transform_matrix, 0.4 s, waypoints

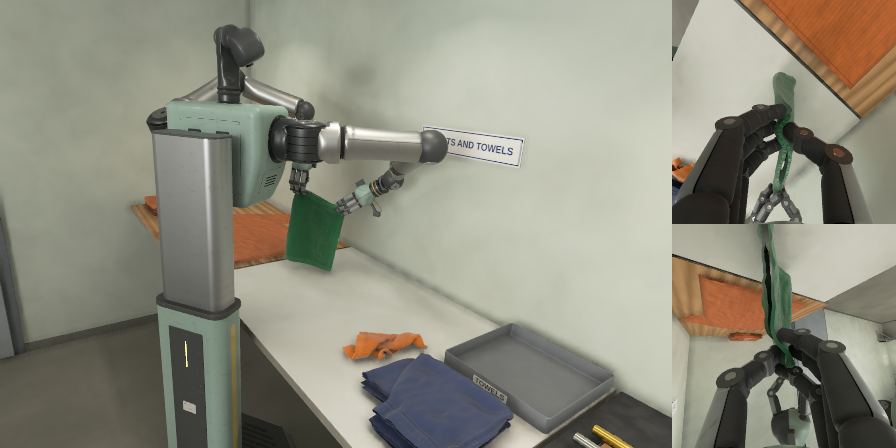R 501 -190 285, -3 82 -58, -100 -3 1, 3, tips 0 -10 145, 23 2 145, 0 12 149, -23 -6 143. L 499 -13 334, 0 8 -100, 100 2 1, 3, tips 0 7 143, 23 -6 144, 0 -13 147, -23 -6 145. Base. Camera -1009 -755 722, 89 35 -30, 37 -93 5
right matrix: 0.010 -1.000 -0.029 0.501 -0.577 -0.030 0.816 -0.190 -0.817 0.009 -0.577 0.285; gripper: 0.003; thumb: 0.000 -0.010 0.145; index: 0.023 0.002 0.145; middle: 0.000 0.012 0.149; ring: -0.023 -0.006 0.143
left matrix: -0.021 1.000 0.004 0.499 0.996 0.020 0.085 -0.013 0.085 0.006 -0.996 0.334; gripper: 0.003; thumb: 0.000 0.007 0.143; index: 0.023 -0.006 0.144; middle: 0.000 -0.013 0.147; ring: -0.023 -0.006 0.145
base: 0.000 0.000 0.000

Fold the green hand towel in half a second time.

right matrix: 0.014 -1.000 -0.027 0.501 -0.571 -0.030 0.821 -0.170 -0.821 0.004 -0.571 0.267; gripper: 0.000; thumb: 0.000 0.005 0.138; index: 0.023 -0.003 0.143; middle: 0.000 -0.001 0.143; ring: -0.023 -0.007 0.143
left matrix: -0.021 1.000 0.006 0.500 0.989 0.020 0.147 -0.007 0.147 0.009 -0.989 0.346; gripper: 0.000; thumb: 0.000 -0.001 0.139; index: 0.023 -0.005 0.144; middle: 0.000 -0.004 0.144; ring: -0.023 -0.004 0.144
